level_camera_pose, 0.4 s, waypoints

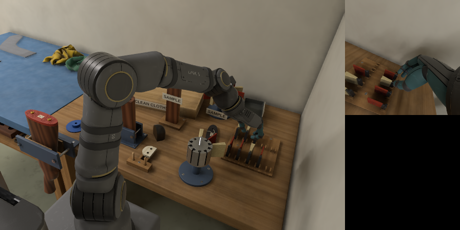R 265 500 630, 20 92 33, 83 1 -56, 20, tips 13 22 104, 18 54 105, 4 54 105. Base. Camera 636, 3 58 81, 100 -6 0
R566625408520592533583501444020t500500500i500500500m500500500 B500500500

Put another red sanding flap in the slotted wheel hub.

R582641409514594531590501456018t500501499i499500500
